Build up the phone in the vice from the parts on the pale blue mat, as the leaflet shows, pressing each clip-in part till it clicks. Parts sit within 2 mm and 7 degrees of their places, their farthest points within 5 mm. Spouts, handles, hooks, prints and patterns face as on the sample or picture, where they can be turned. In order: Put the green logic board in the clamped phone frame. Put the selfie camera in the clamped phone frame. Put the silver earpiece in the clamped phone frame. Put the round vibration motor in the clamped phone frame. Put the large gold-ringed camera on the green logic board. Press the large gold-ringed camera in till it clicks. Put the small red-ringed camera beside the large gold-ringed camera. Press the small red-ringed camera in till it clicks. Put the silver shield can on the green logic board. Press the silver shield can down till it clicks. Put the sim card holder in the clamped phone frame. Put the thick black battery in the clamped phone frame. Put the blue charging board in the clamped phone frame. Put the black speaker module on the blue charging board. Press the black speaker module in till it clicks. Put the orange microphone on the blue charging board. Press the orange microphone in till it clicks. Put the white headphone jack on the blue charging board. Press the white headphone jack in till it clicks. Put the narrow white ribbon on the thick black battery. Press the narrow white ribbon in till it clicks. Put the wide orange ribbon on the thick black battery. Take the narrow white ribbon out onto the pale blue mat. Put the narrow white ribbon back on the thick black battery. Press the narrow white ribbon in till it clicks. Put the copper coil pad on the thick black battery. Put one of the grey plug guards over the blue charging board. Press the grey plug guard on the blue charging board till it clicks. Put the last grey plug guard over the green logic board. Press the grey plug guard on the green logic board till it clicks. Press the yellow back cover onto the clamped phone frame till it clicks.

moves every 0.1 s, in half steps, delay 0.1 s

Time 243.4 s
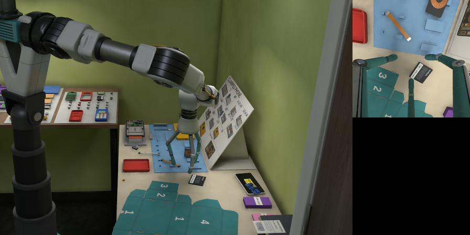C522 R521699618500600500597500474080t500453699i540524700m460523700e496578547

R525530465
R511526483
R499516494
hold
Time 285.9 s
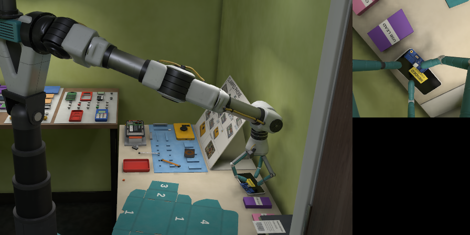C522 R580706600500600500441500581047t500470668i526515668m474515667e502597568

R488496500500454500500
R488494500500454500500
R488494500500454500500
R486496500500454498500
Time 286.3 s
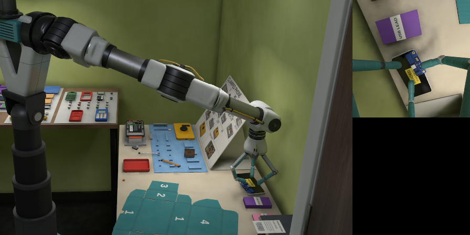C522 R578706600501600500420501561047t500470668i526515668m474515667e502596566

R486498500500454498500
R486498498500454498500
R488496498498454498500
R488496500498454500500
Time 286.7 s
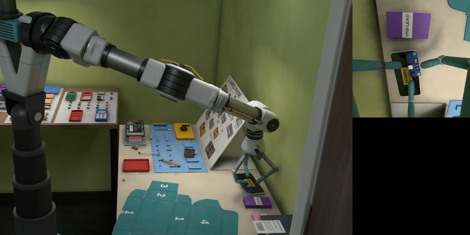C522 R577706600502600500406502535047t500470668i526515668m474515667e501595563

R488498500500454500500
R488500500500454500500
R488502498500454498500
R488502500500454498500
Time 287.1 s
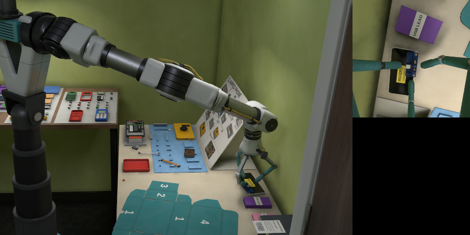C522 R575707600502600500400502507047t500470668i526515668m474515667e501594562

R490502499500454498500
R492502499500456498500
R492504499500462498500
R494508499500474500500
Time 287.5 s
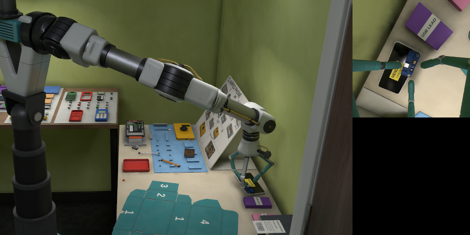C522 R574708600503600501402503479047t500470668i526515668m474515667e501594561

R494512501
R496510501
hold
hold
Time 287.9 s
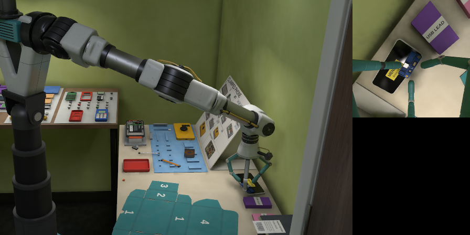C522 R574710600502600501405503470047t500470668i526515668m474515667e501595562

hold
R496498499
R496502499
R498510498498500500500
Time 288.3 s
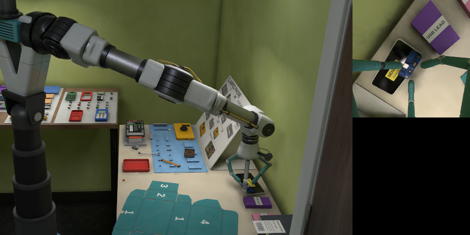C522 R574711600502600501404503471047t500470668i526515668m474515667e501596562

R498514498496500499500
R498514500
R498508500496500499500
R496502499
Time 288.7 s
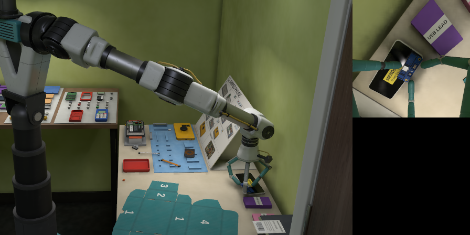C522 R574714600502600499404502470047t500470667i526515668m474515667e501598564

hold
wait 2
Rt500505500i495497500m505497500
Rt500511500i490494500m510494500
Rt500512500i489494500m510494500
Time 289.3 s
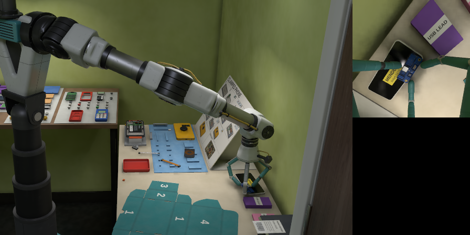C522 R574714600503600499404502471040t500473667i523514668m477513667e501598564

Rt500499499i500499498m500500499
Rt500501498i498497496m502498497
Rt500502497
Rt500505499i496496498m504497498
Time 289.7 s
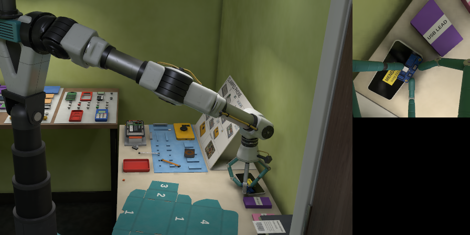C522 R574714600503600499404502470034t500475666i519513667m481513667e501598564

hold
hold
hold
R496486499
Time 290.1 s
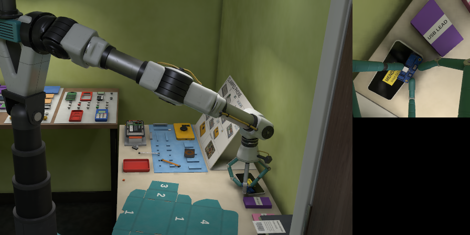C522 R574714600503600499404502470034t500476667i519512667m481513667e501598564

R491476503500502500500
R474470512500510500500
R449470527500520500500
R421474541500532500500
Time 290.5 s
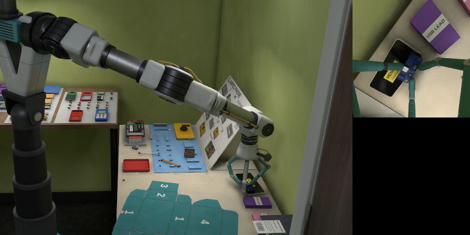C522 R572711601503600498404502474034t500476667i519512667m481513667e501594561

R401480552500538500500
R388484558500544502500
R382486559500546502500
R382488561500546502500
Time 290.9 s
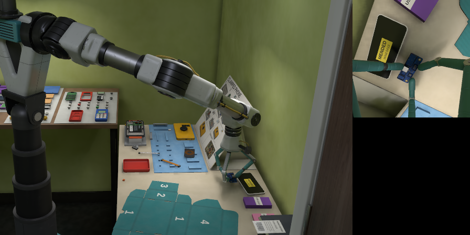C522 R555707610502600498400502497034t500476667i519512667m481513667e499588555

R381488563502546502500
R386488570502548502500
R389486576500548502500
R396486584500548502500
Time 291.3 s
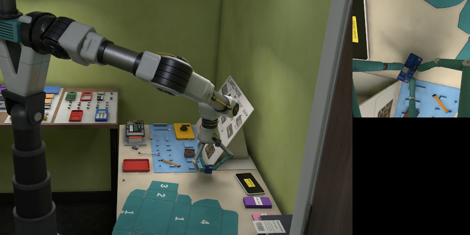C522 R534706622501600498403502526031t500475667i516512666m484513666e499587555

R402486588500548502500
R405488591500548500500e514530545
R407488595500546500500
R407486595500546502500
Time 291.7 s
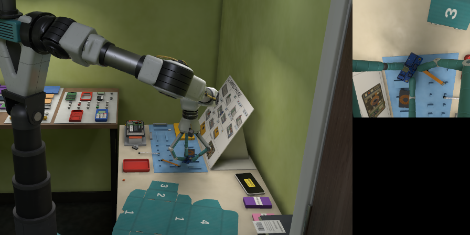C522 R517704638501600497415502553031t500475667i516512666m484513666e502593563

R407486595500546502500
R407488593500548502500
R407488595500548500500
R407488595500548500500
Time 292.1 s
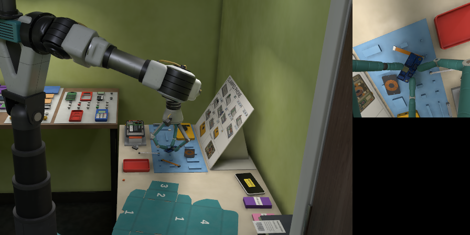C522 R500702655499600497434501575031t500475667i516512666m484513666e503601575

R407488593500546500500
R407486593502546500500
R410486590502544500500
R426488574500536500500
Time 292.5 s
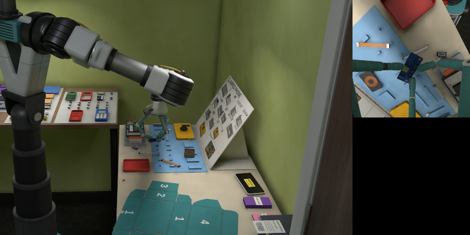C522 R484700672498600498458501591031t500475667i516512666m484513666e502610591

R443492556500526500500e469568546
R459494542500520500500e444604522
R463496533502518500500e423624513
R465496533500520498500e416620518
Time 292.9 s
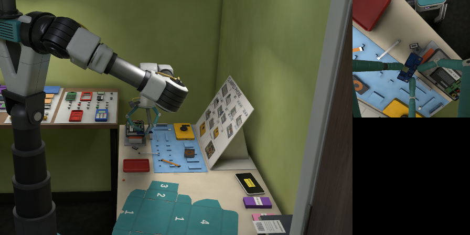C522 R474699683498600498474501597031t500475667i516512666m484513666e494626598

R460502540500522498500e402618534
R455508546500524498500e392612544
R460514534500520498500e414580534
R475518520500512498500e449542519
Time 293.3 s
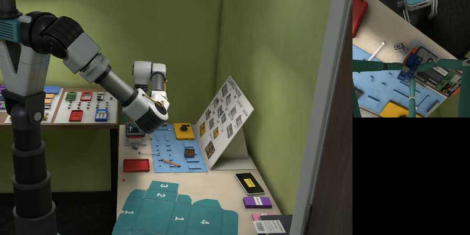C522 R467700691497600499487501599031t500475667i516512666m484513666e476646605

hold
R495506503
R498500500
hold
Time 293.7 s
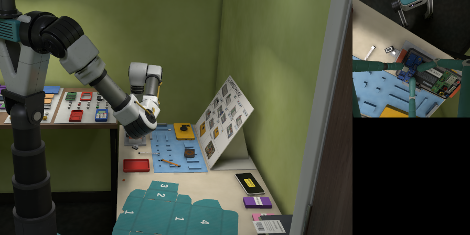C522 R465702692498600499491501600031t500475667i516512666m484513666e474648606

hold
R498498500
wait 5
R500500500
hold
hold
